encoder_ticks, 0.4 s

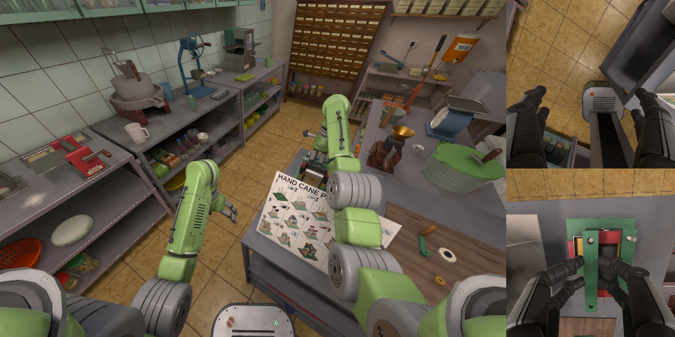R joints 8 43 51 14 54 -140 78, 657 -274 176, -1 0 -100, 86 -52 -1, 14, tips 19 -14 146, 18 16 146, -18 15 146, -18 -15 146. L joints -8 -37 97 55 117 151 -145, 435 148 88, 0 0 -100, 0 -100 0, 126, tips 18 74 147, 18 -74 147, -18 -74 147, -18 74 147. Torso joints 671. Base. Camera 115 0 699, 69 1 -72, 1 -100 0
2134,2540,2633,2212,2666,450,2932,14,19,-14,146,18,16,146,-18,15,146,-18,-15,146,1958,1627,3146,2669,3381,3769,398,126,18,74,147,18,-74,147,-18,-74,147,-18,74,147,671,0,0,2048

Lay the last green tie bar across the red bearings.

2135,2531,2627,2221,2658,460,2925,0,19,16,128,18,-27,116,-18,-27,116,-18,27,116,1958,1627,3146,2669,3381,3769,398,126,18,74,147,18,-74,147,-18,-74,147,-18,74,147,671,0,0,2048
